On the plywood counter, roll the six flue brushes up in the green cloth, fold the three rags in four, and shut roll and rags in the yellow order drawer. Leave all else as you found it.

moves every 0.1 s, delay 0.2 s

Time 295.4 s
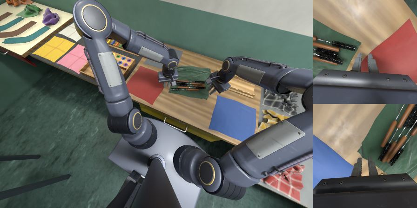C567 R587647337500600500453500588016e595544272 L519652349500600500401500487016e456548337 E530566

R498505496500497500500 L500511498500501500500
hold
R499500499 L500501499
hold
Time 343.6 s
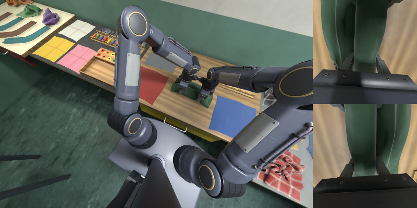C567 R574658334500600500543500590054e582543280 L546658348500600500457500410055e483553342 E530566

hold
hold
R497499495500500500536 L498499495500500500537
R494499492 L496498492
R494499490 L495498490
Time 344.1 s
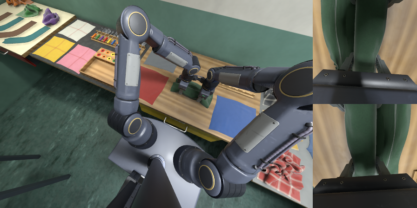C567 R574658334500600500543500590054e582543279 L546658348500600500457500410055e483553342 E530566

R495500490 L496498490
R497500493 L498499493
R498499496 L498499496
R499499498
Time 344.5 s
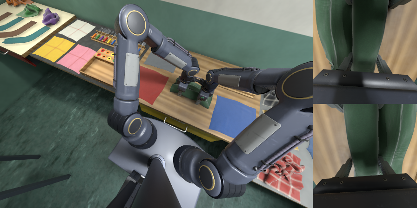C567 R572658331500600500543500590085e581542278 L545658344500600500457500410074e483551341 E530566

hold
L500500499
hold
hold
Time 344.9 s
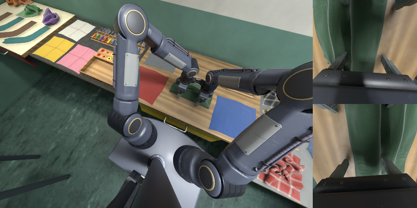C567 R572658330500600500543500590090e581542278 L544658344500600500457500410092e482551341 E530566

hold
hold
hold
hold
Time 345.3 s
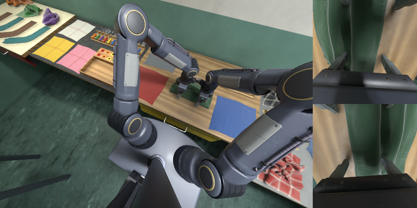C567 R572658330500600500543500590090e581542278 L544658344500600500457500410092e483551341 E530566

hold
hold
hold
hold
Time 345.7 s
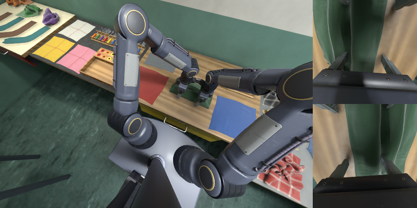C567 R572658330500600500543500590090e581542278 L544658344500600500457500410092e483551341 E530566

hold
R500500499500500500497 L499500498500500500497
R499500498
L499500497
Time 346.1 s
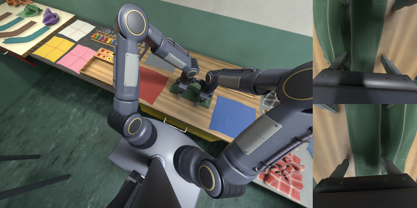C567 R572658330500600500543500590090e581542278 L544658344500600500457500410092e483551341 E530566

R499499497
R499499497 L499499497
R499499497500500500497 L499499498500500500497
L499499497
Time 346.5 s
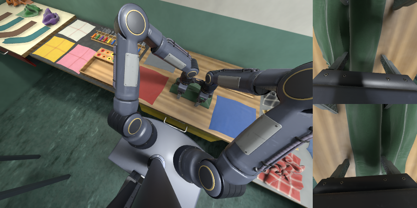C567 R571658329500600500543500590087e581541277 L544658343500600500457500410089e483551340 E530566

R499500498500500500497 L499500497500500500497
R499500498
R499499497500500500497 L499499498501500500497
R499499498 L498499498
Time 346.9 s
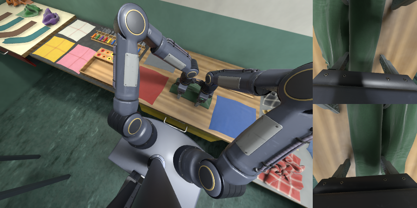C567 R571658329500600500543500590081e581541277 L544658342500600500457500410083e483551340 E530566

R499499498500500500497 L498499498500500500497
R499500498 L499500498
R499500497500500500497 L499499497500500500497
hold
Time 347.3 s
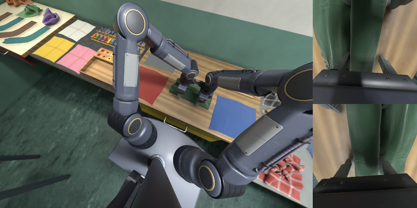C567 R571658328500600500543500590075e581541277 L543658342500600500457500410077e482550340 E530566

R499499497500500500497 L499499498500500500497
L499500498
R498499498500500500497 L499500497500500500497
hold
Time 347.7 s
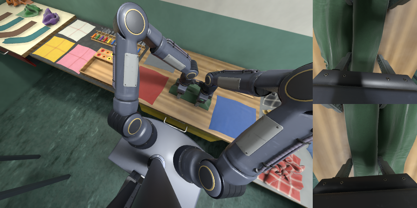C567 R571658327500600500543500590069e581541276 L543658341500600500457500410071e482550340 E530566

R499500498500500500497 L500499499500500499497
hold
R500500499500500500497 L499499499500500500497
hold
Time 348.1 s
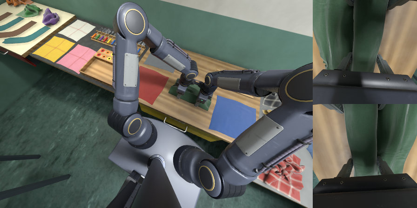C567 R570658327500600500543500590064e581541276 L543658341500600500457500410065e482550340 E530566

R500499499500500500497 L500499500500500500497
R500499499500500500497
R500500499500500500497 L500500500501500500497
L500500499501500500497
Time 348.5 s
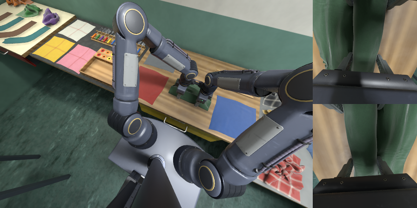C567 R570658327500600500543500590064e581541276 L543658341500600500457500410064e482550340 E530566

R500500498500499500497 L500500499500500500497
R500499498500499500497
L499499500
hold
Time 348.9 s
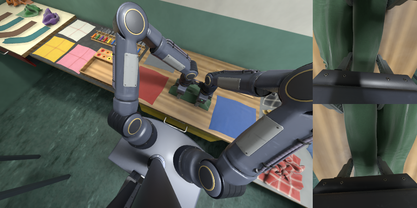C567 R570658327499600500543500590064e581541276 L543658341500600500456500410064e482550340 E530566

hold
R500500499500500499500 L500500500500499500497
R500500499500500499504 L500500500500499500494
R499500498 L499500499
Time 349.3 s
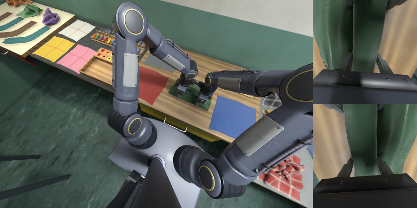C567 R570658327499600500543500590064e581541276 L543658341500600500456500410064e482550340 E530566

R498500496500499500504 L498500498
R498500495 L498501498
R498500495 L499501498501501500494
R498500495 L499501498
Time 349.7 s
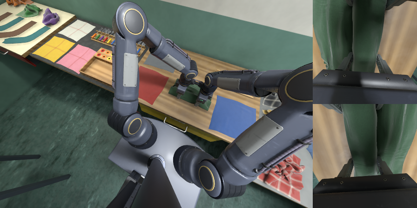C567 R570658327500600501543499590062e580540276 L543658340500600499457500410062e482550339 E530566

R497500494 L498501498
R497501493 L498501498
R497501493 L498501498
L498502498
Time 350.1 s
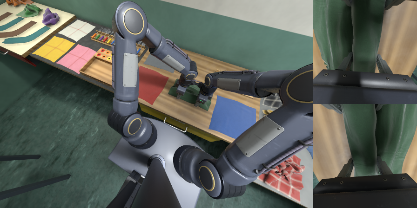C567 R570658327501600502543498590062e580540275 L543658339501600500457500410062e482549339 E530566

R497501494 L498502498
R497501493 L498502497
L498502497
R498501494 L498502498
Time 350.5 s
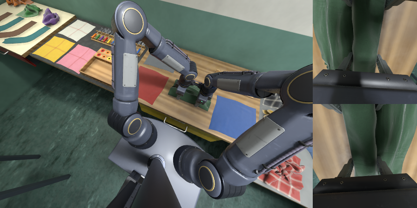C567 R570658326500600502543498590062e580539275 L542658339500600500457500410062e482549338 E530566

R498501494 L498502498
hold
R498501495
hold
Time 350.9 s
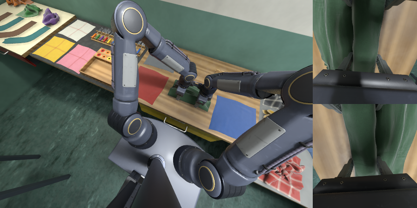C567 R569658325500600502542498591062e580539275 L542658338501600500457500410062e481548338 E530566

hold
hold
hold
hold
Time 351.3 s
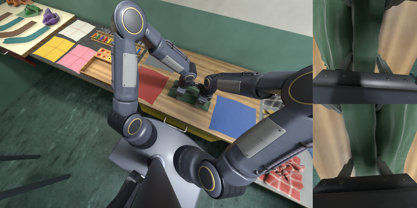C567 R569658325500600502542498591062e580539275 L542658337500600500457500410062e481548338 E530566

hold
hold
hold
hold
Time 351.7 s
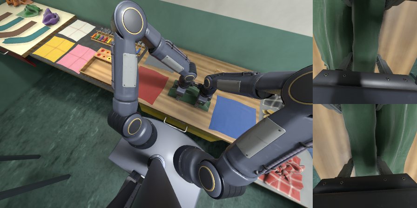C567 R569658325500600502542498591062e580539275 L542658337500600500457500410062e481548338 E530566

hold
hold
hold
hold
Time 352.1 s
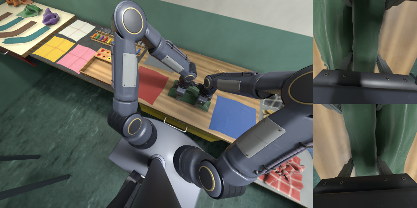C567 R569658325500600502542498591062e580539275 L542658337501600500457500410062e481548338 E530566

hold
hold
hold
hold
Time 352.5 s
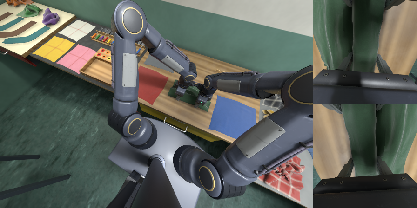C567 R569658325500600501542499591062e580539275 L542658337501600500457500410062e481548338 E530566

hold
hold
hold
hold
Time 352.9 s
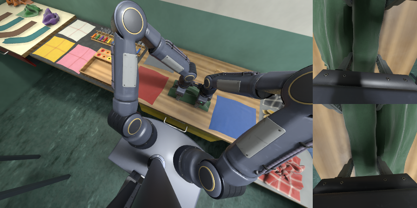C567 R569658325500600501542499591062e580539275 L542658337501600500457500410062e481548338 E530566

R499501497499501500504
hold
hold
hold
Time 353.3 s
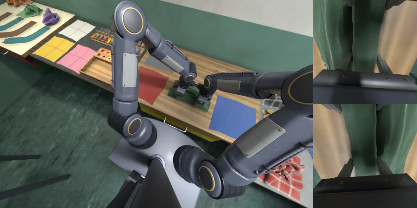C567 R569658325500600501543499590062e580539275 L542658337501600500457500410062e481548338 E530566

hold
hold
hold
hold
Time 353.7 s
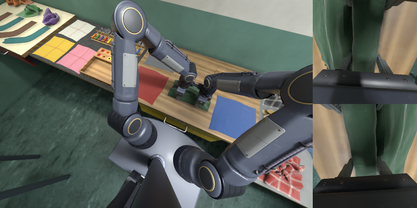C567 R569658325501600502543498590061e580539275 L542658337500600500457500410062e481548338 E530566

hold
hold
hold
hold
hold
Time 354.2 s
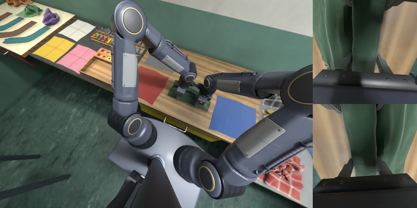C567 R569658325501600502543498590061e580539275 L542658337500600500457500410062e481548338 E530566

hold
R499500497499500501504
hold
hold
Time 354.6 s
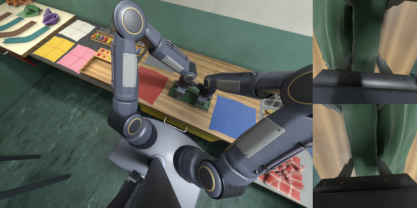C567 R569658325501600501543499590060e580539275 L542658338501600500456500410062e481548338 E530566

hold
hold
hold
hold
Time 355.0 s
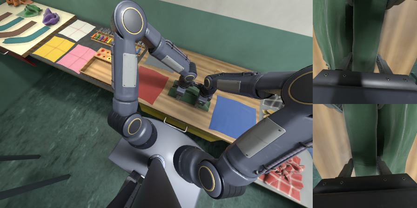C567 R569658324500600501543499590060e580539275 L542657338500600500456501410062e481548338 E530566

hold
hold
hold
R499500499500500500504
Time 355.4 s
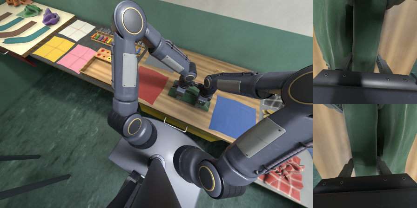C567 R569658324500600501543499590059e580539275 L542657338500600500456501410062e481548338 E530566

hold
hold
hold
hold
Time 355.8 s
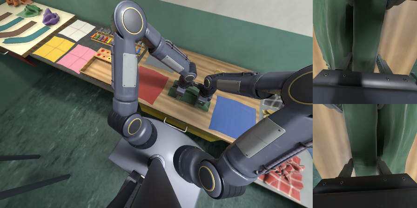C567 R569658324500600501544499590059e580539275 L542657338500600501456501410062e481548338 E530566

hold
hold
hold
hold
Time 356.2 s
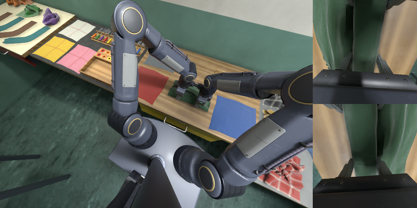C567 R569658324500600501544499590059e580539275 L542657338500600501456501410062e481548338 E530566

hold
hold
hold
hold
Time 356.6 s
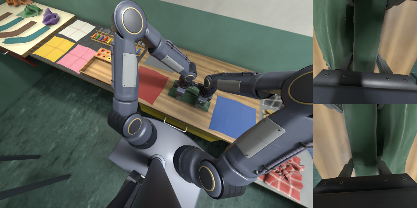C567 R569658324500600501544499590059e580539275 L542657338500600501456501410062e481548338 E530566

hold
hold
hold
hold
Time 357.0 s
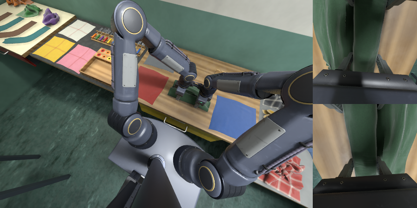C567 R569658324500600501544499590059e580539275 L542657338501600501456501410062e481548338 E530566

hold
hold
hold
hold
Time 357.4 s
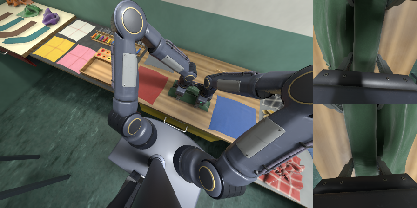C567 R569658324500600501544499590059e580539275 L542657338501600501456501410062e481548338 E530566

hold
hold
hold
R500500499499499500504
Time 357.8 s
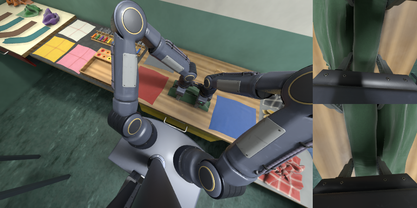C567 R569658324500600501544499590058e580539275 L542657338501600501456501410062e481548338 E530566

hold
hold
hold
L499503499499499501504
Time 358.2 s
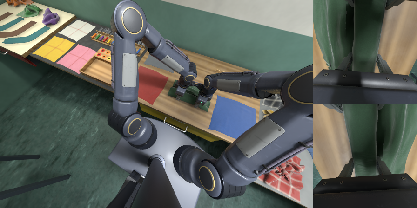C567 R569658324500600500543500590058e580539275 L542657338501600501456501410063e481548338 E530566

L499503499499499501500
hold
L499505498499500500504
L499507498498500501504
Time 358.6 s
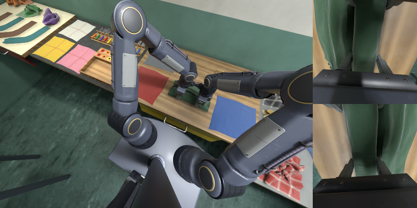C567 R569658325500600500543500590058e580539275 L542656338501600502456502410060e481548338 E530566

hold
L498507498498499501504
R499500500500500500494 L497508497498499501504
L497508496497500501504
